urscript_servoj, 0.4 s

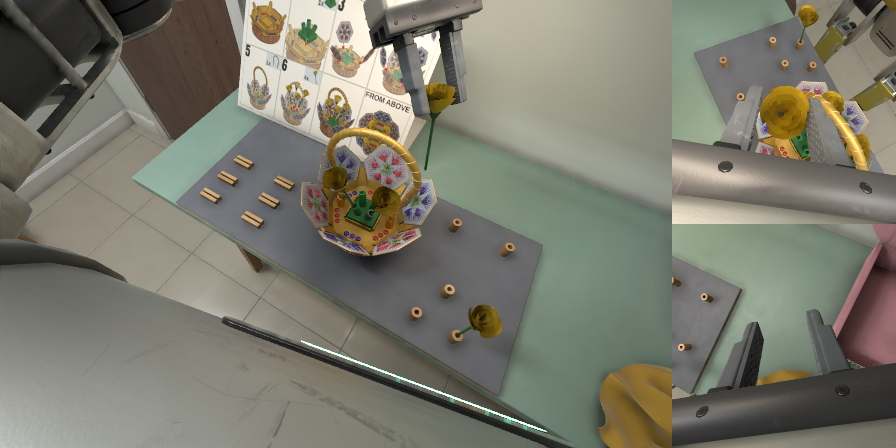R joints 82 109 -78 121 -78 57 -14, 369 -415 257, 52 24 -82, 42 -91 0, 40. L joints 86 21 -80 71 -51 93 -86, 429 5 271, -51 -49 -71, -66 75 -4, 39. Torso joints 429. Base. Head 19 60. Camera 103 22 505, 47 16 -87, 32 -95 0
servoj([1.4258, 1.8941, -1.3698, 2.1146, -1.3572, 1.0032, -0.2443]) # right
rq_move(162) # right
servoj([1.5045, 0.3702, -1.4014, 1.2477, -0.8941, 1.6148, -1.4988]) # left
rq_move(165) # left
set_torso([0.429])
set_base([0.000, 0.000, 0.0000])
set_head([0.3292, 1.0510])

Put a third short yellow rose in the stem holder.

servoj([1.4269, 1.8932, -1.3670, 2.1132, -1.3557, 1.0072, -0.2441]) # right
servoj([1.4322, 0.4494, -1.4512, 1.1368, -0.8950, 1.8091, -1.8868]) # left
rq_move(255) # left
set_torso([0.428])
set_base([0.000, 0.000, -0.0001])
set_head([0.3300, 1.0492])
